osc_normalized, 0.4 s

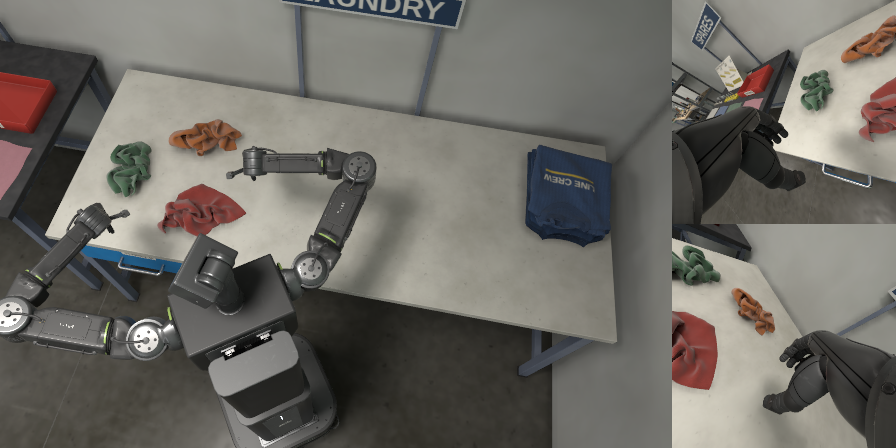R 518 -202 1082, 0 0 -100, 99 -17 0, 49, tips 12 9 105, 18 70 105, 3 70 105, -11 71 102, -23 73 92. L 517 258 1082, 0 0 -100, -98 -18 0, 50, tips 13 -8 105, 18 -71 106, 3 -71 105, -10 -71 102, -22 -70 93. Base. Camera -392 -44 2467, 40 -21 -89, -42 -91 2

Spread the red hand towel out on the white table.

[-0.002, 0.000, 0.001, 0.000, 0.000, 0.000, -0.22, 0.000, 0.000, 0.000, 0.000, 0.000, 0.000, 0.000, 0.000, 0.000, 0.000, 0.000, 0.000, 0.000, 0.000, 0.000, -0.001, -0.002, 0.001, 0.000, 0.000, 0.000, -0.24, 0.000, 0.000, 0.000, 0.000, 0.000, 0.000, 0.000, 0.000, 0.000, 0.000, 0.000, 0.000, 0.000, 0.000, 0.000, -0.079, -0.381, 0.129]
